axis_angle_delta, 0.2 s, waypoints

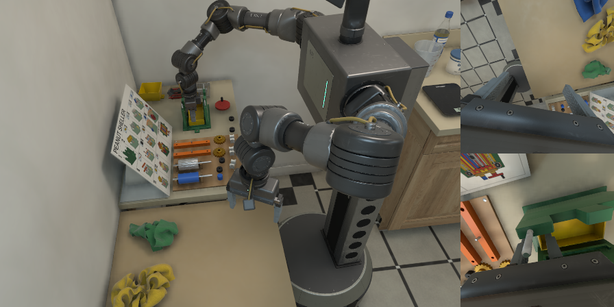R 531 -415 56, 0 -1 -100, -7 -100 1, 30. L 401 339 313, 0 0 -100, 84 -54 0, 110. Base. Camera 508 874 1059, -7 -71 -70, -99 16 -6

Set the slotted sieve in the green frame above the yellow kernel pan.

right position: -0.1 0.0 5.8; rotation: -0.84 0.54 -0.02 0.1
left position: -0.1 0.0 0.0
base: 0.0 0.0 0.0
